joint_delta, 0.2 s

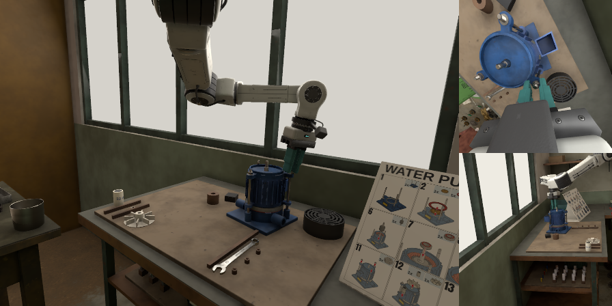R joints -63 67 96 106 -65 -100 -128, 709 63 187, -11 13 -99, 99 -11 -12, 19. Torso joints 567. Base. Camera 114 -444 378, 57 80 -20, 82 -58 4

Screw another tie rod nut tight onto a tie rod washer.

R500500500501500500500481 B500500500
